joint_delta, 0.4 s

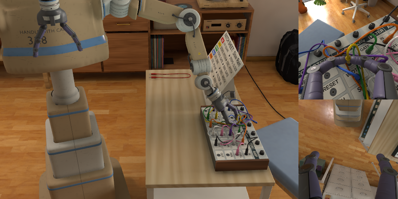R joints 142 -12 -95 79 -84 52 92, 284 11 1239, 0 0 -100, 0 100 0, 126, tips 0 -74 146, 0 74 147. L joints 55 72 -118 73 1 -32 -133, 353 712 816, 48 54 -69, 74 -67 -2, 5, tips 0 11 130, 0 -10 131. Torso joints 579. Base. Camera 1354 27 1732, -79 22 -57, 28 96 -2

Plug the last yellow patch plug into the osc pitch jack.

R500498499498500501499500 L487486498481507505509495t500486491i500521485 B500500500
